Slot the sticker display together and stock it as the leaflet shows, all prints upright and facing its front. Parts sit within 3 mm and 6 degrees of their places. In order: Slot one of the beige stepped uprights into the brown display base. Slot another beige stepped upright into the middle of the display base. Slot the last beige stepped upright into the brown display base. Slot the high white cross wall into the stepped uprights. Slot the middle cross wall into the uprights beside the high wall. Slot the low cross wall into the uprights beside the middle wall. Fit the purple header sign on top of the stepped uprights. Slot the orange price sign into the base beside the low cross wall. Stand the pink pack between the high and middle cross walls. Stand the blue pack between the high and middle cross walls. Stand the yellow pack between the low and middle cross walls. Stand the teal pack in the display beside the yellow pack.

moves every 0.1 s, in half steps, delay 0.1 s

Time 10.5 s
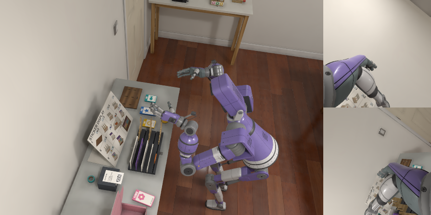C549 R555804590426494434435529570096t515488623i521606624m504606625r487607622e618857651 L516803527452499588582536545096t515512623i521394624m504394625r487393622e562885473

hold
R500494500 L500494500e501498512
R502480500e511476503 L502480500e502490531
R504464499e516458506 L504462499e504476540
R504450499500500502500e516446504 L504448499500500502500e503460543
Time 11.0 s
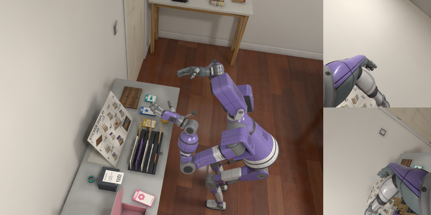C549 R555801590426494433435529570096t515488623i521606624m504606625r487607622e619855651 L517800527452499588582536545096t515512623i521394624m504394625r487393622e562885476

R502444500e506444500 L502444500e502454539
R500450500e504450499 L498450500e502456532
R500454500e506454499 L498456500e504458526
R498460500e508458500 L500462500e510462522
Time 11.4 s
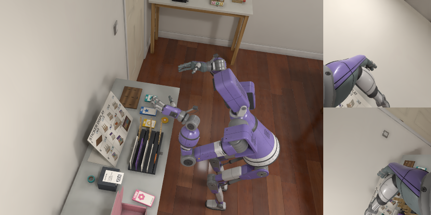C549 R556790590426494433435528570096t515488623i521606624m504606625r487607622e621843651 L517789527452499588582536545096t515512623i521394624m504394625r487393622e562876484

R498462500e510458499 L500462500e512464524
R498472500e516464500 L498470500e517470525
R496484501500500498500e517476502 L496486501500500498500e519484524
R496500501e511492501 L496500501e512496515
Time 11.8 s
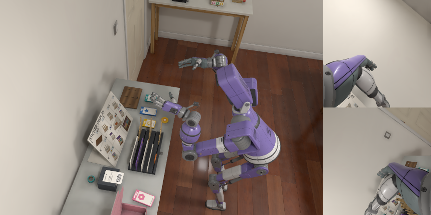C549 R555783590426494433435528570096t515488623i521606624m504606625r487607622e623835651 L517782527452499588582536545096t515512623i521394624m504394625r487393622e564868489

Re502502501
L500500500
hold
hold
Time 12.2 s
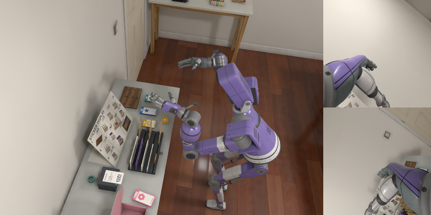C549 R555784590426494433435529570096t515488623i521606624m504606625r487607622e624834652 L516783527452499588582536545096t515512623i521394624m504394625r487393622e566868491

hold
Li501500500r500513502
Li502500500m501500500r501546492
Li502500500m502500500r502561468
Lr502548450
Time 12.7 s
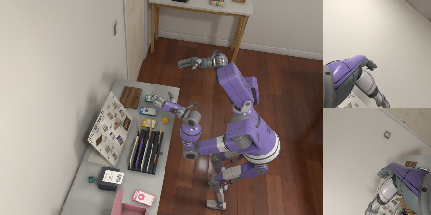C549 R555784590426494433435529570096t515488623i521606624m504606625r487607622e624834652 L516783527452499588582536545096t515512623i522395624m504394625r488413623e566868491

Lr502521458
hold
hold
L501516504495502497500t500499500i500503501m500501500r500499495e502504475
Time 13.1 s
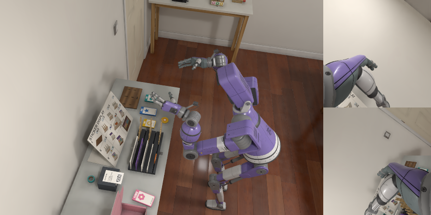C549 R555784590426494433435529570096t515488623i521606624m504606625r487607622e624834652 L516783527452499588582536545096t515512623i523394624m506394625r490461571e566868491

L501532506488504495500t500494501i500510501m500507500e503508448
L500548508483506492500t500488501i500514501m500512500e506510434
L501556510481508490500t500485501i501512500m500512500e510512450
L501560512481510488500t500487500i501511500m500512500e512514464
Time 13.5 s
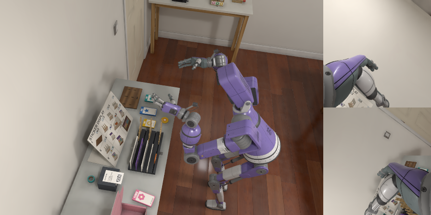C549 R555784590426494433435529570096t515488623i521606624m504606625r487607622e624834652 L517789528454507589584536541088t515506624i523405626m506401625r490460566e567869483

L503560514479510489500t500488500i500511500m500512500
L503560514479510489500t500486500i500511500m500512500
L501562512479510489500t500487500i500511500m500512500
L501562512479510491500t500489500i500512500m500512500
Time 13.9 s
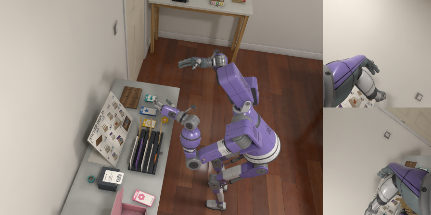C549 R555784590426494433435529570096t515488623i521606624m504606625r487607622e624834652 L517802531462523589589534530056t515489624i524419626m506416625r490460566e569872476

L502562514479508491500t500491500i500511500m500512500
L502560514479508489500t500492500i500506500m501505500
L502562514479508489500t500498500i500504500m501505500
L501560512481508488500t500497500m500504500
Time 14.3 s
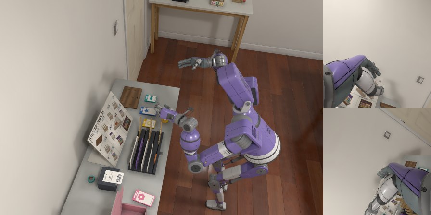C549 R555784590426494433435529570096t515488623i521606624m504606625r487607622e624834652 L518816533470539587593531519030t515476624i524432626m506430625r490460566e572875472

L502562514479510489500t501493499i499505499m500505499r500500499
L502560514479510489500t500499500i500500499m500501500
L502560514479510489500t500499500i500499500
L502562514479508489500t499502500
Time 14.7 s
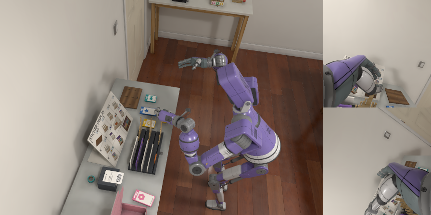C549 R555784590426494433435529570096t515488623i521606624m504606625r487607622e624834652 L519829536479553582596525509021t516471624i523436625m506434625r490460566e574876469

L502562514479508491500r500500501
L502562514481510490500
L502560514481510488500
L502560514479508489500
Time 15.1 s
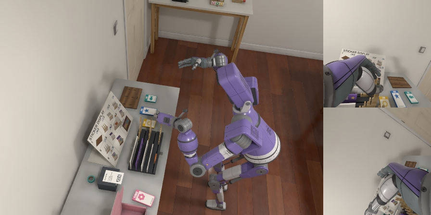C549 R555784590426494433435529570096t515488623i521606624m504606625r487607622e624834652 L519842539489566574598518499025t515473624i524434625m507433625r490460566e576877467

L502560516479508491500
L502558514481508490500
L499552513483508490500
L501542510486506493500
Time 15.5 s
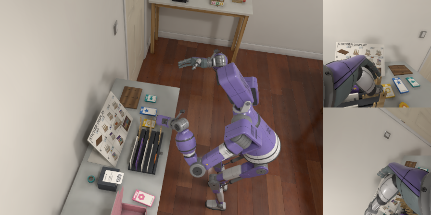C549 R555784590426494433435529570096t515488623i521606624m504606625r487607622e624834652 L520856542498577564599510491025t515473624i524434625m507433625r490460566e576877467

L500532508488504495500
L501518504493502498500
L500506502
hold
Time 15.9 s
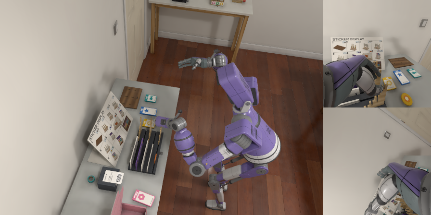C549 R555784590426494433435529570096t515488623i521606624m504606625r487607622e624834652 L520863543504582558599505487025t515473624i524434625m507433625r490460566e575877468

L500500500
hold
hold
L500520508
L502542514
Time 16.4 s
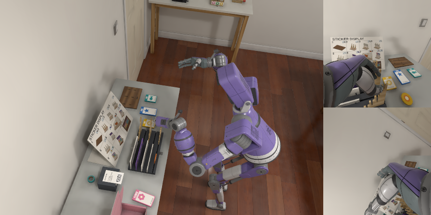C549 R555784590426494433435529570096t515488623i521606624m504606625r487607622e624834652 L520863543503582558599505487025t515473624i524434625m507433625r490460566e576877468

L503556520500502498500
L502554518
L502550516
L502544514t500498500i500503500m500503500
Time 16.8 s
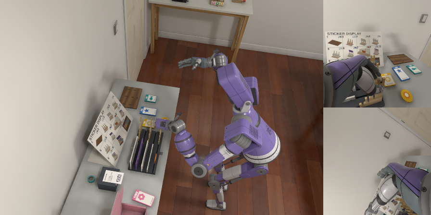C549 R555784590426494433435529570096t515488623i521606624m504606625r487607622e624834652 L521874547505582557599504486025t515473624i524434625m507433625r490460566e580881468

L502528510t500496500i500505500m500505500
L501514506t500496500i500505500m500505500
Lt500496500
Lt500498499m500502499r500500499
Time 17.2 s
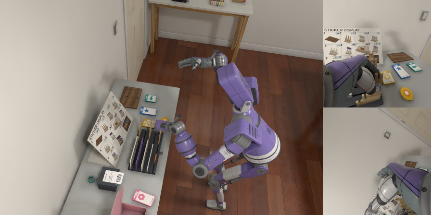C549 R555784590426494433435529570096t515488623i521606624m504606625r487607622e624834652 L521879549505582557599504486016t515469624i524438626m507438625r490460566e583884469

Lt501494499i500504499m500504499r500500497
Lt500497501i500505500m500505500r501500500
Li500505500r500500501
Lt500498500i500504500m500504500
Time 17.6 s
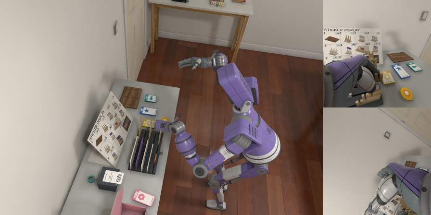C549 R555784590426494433435529570096t515488623i521606624m504606625r487607622e624834652 L521879549505582557599504486008t515465624i524443625m507443625r490460565e583884469

Lt500495500i500505500m500505500
Lt500495500i500505500m500505500
Lt500498499i500501499m500500499
Lt500494497i499502498m499501498r500500499
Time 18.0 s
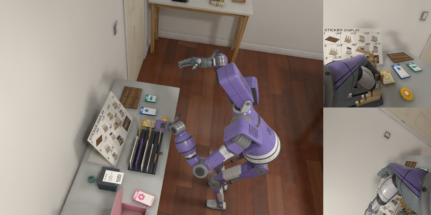C549 R555784590426494433435529570096t515488623i521606624m504606625r487607622e624834652 L521879549505582557599504486003t515464625i524447626m507446626r490460566e583884469

Lt501489496i498503498m499503498r500500497
Lt501488496i498505498m499505498
Lt501490497r500500497
Lt501490497i499506498r500500497
hold
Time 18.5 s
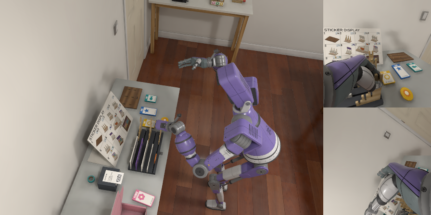C549 R555784590426494433435529570096t515488623i521606624m504606625r487607622e624834652 L521879549505582557599504486002t515462624i523446625m506446625r490460563e583884469

Lr500500497
hold
L500496500r500499497
L500478500
